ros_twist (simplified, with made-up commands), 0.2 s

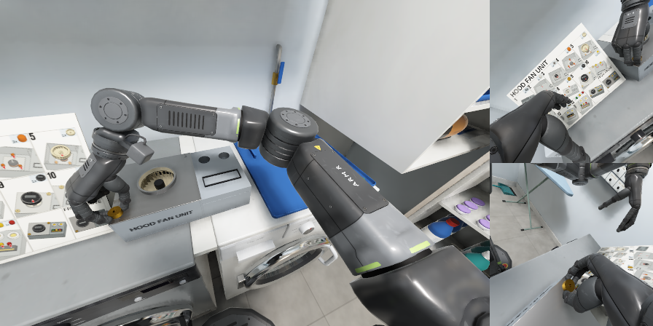R 418 159 112, 0 -1 -100, -41 91 -1, 18, tips 14 32 124, 24 65 125, 6 64 125, -10 40 61, -21 40 55. L 332 421 204, 0 0 -100, -100 9 0, 96, tips 15 12 123, 21 -106 124, 4 -106 125, -13 -107 122, -28 -104 102. Base. Head -20 35. Camera 143 -28 444, 68 -28 -67, -34 -94 5

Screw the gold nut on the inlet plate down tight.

right_twist: {linear: {x: -0.003, y: -0.002, z: 0.000}, angular: {x: 0.00, y: 0.03, z: -1.70}}
right_gripper: {position: 0.003}
right_thumb: {thumb_x: 0.000, thumb_y: 0.000, thumb_z: 0.000}
right_index: {index_x: 0.000, index_y: -0.008, index_z: -0.001}
right_middle: {middle_x: 0.000, middle_y: -0.006, middle_z: -0.004}
right_ring: {ring_x: 0.000, ring_y: 0.002, ring_z: -0.008}
right_little: {little_x: -0.003, little_y: -0.002, little_z: -0.006}
left_twist: {linear: {x: -0.001, y: 0.002, z: 0.000}, angular: {x: 0.00, y: 0.00, z: 0.00}}
left_gripper: {position: 0.096}
left_thumb: {thumb_x: 0.000, thumb_y: 0.000, thumb_z: 0.000}
left_index: {index_x: 0.000, index_y: 0.000, index_z: 0.000}
left_middle: {middle_x: 0.000, middle_y: 0.000, middle_z: 0.000}
left_ring: {ring_x: 0.000, ring_y: 0.000, ring_z: 0.000}
left_little: {little_x: 0.000, little_y: 0.000, little_z: 0.000}
cmd_vel: {linear: {x: 0.000, y: 0.000}, angular: {z: 0.00}}
head: {pan: 0.00, tilt: 0.00}
